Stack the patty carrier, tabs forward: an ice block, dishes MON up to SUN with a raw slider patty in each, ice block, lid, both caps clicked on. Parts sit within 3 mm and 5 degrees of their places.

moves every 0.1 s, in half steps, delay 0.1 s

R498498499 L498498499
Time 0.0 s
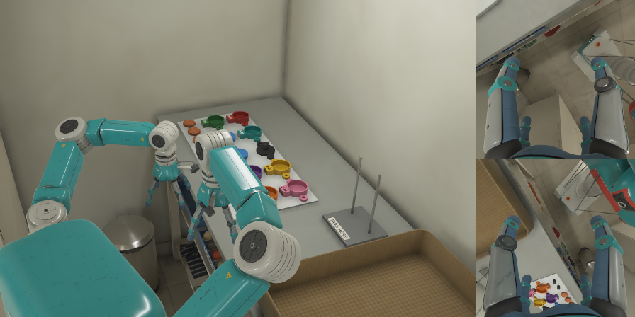C532 R490689483500600500439500579126t500427623i572500623m500572623r428500623e514649416 L449728566500600500562500421126t500573623i573500623m500427623r427500623e379686583

R498494499e507504504 L498494499
R497484498e516510511 L498484499e503500502
R497470498e521506516 L499470497e505494503
R498460499e518496517 L499460497e503484502
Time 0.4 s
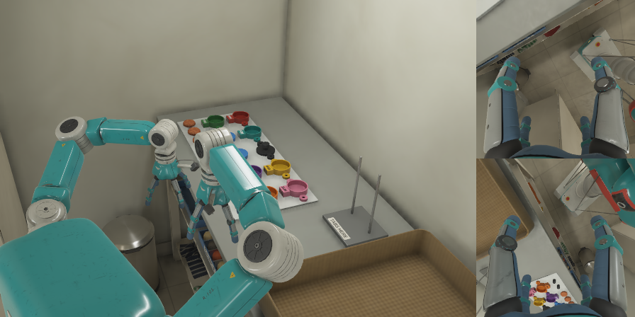C532 R489687483500600500439500579126t500427623i572500623m500572623r428500623e515650417 L449726566500600500562500421126t500573623i573500623m500427623r427500623e380686583

R498450499e514488517 L498450499e504474500
R499448497e509484517 L498448499e503472499
R498454499e507480513 L498452499e503472499
R498458499e506478510 L498456499e502470501
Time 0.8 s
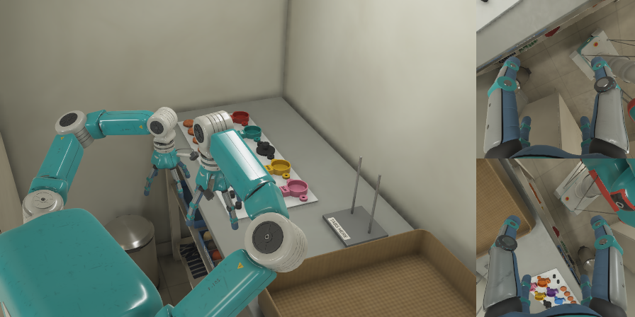C532 R489676482500600500439500579126t500427623i572500623m500572623r428500623e518648421 L449716566500600500562500422126t500573623i573500623m500427623r427500623e381681583

R498458499e505476507 L498458499e500468500
R498460499e505474507 L499460497e500468500
R498458499e504472509 L498458499e503468499
R498454499e504472509 L500456500e501466498
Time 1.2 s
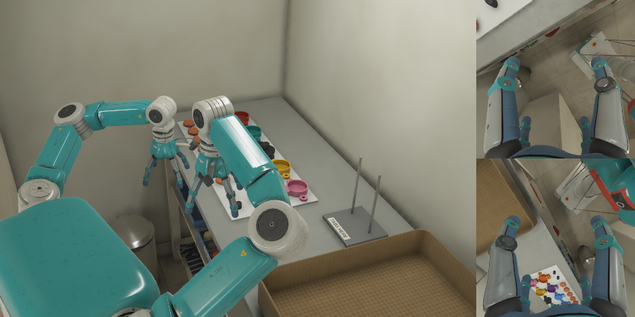C532 R489667483500600500439500579126t500427623i572500623m500572623r428500623e519641423 L449706566500600500562500421126t500573623i573500623m500427623r427500623e381672583

R498456499e502472508 L500456500e501466498
R498458499e503474506 L498458499e500468500
R498458499e502474508 L498458499e500468500
R498458499e502474508 L499458497e503468499
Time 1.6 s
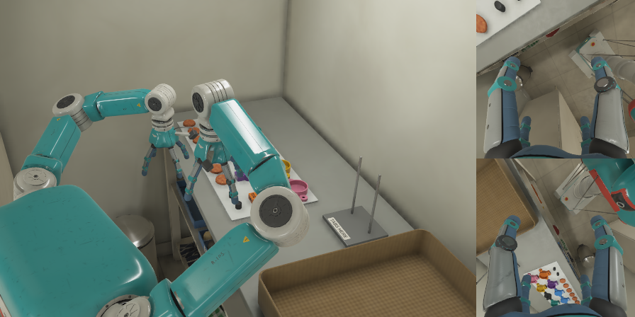C532 R489659483499600500439500579126t500427623i572500623m500572623r428500623e520636425 L449698566500600500562500422126t500573623i573500623m500427623r427500623e382666583

R499460497e504476509 L499460497e502470501
R498460499e504476509 L498460499e502470501
R498464499e504476509 L498462499e502472501
R498472499e506478506 L498474499e502478501
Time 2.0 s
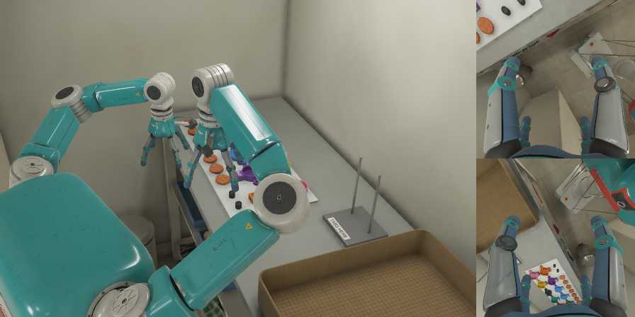C532 R489649483500600500439500579126t500427623i572500623m500572623r428500623e520629427 L449689566500600500562500422126t500573623i573500623m500427623r427500623e382658583

L498486499e502492501
hold
hold
R498494499
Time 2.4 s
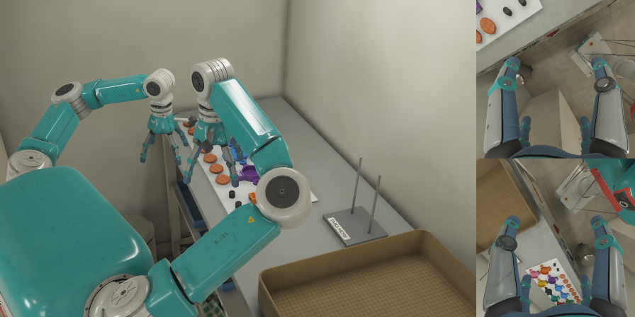C532 R490648483499600500439500579126t500427623i572500623m500572623r428500623e521628427 L449688566500600500562500422126t500573623i573500623m500427623r427500623e382657583

hold
hold
B500500498
B501500495
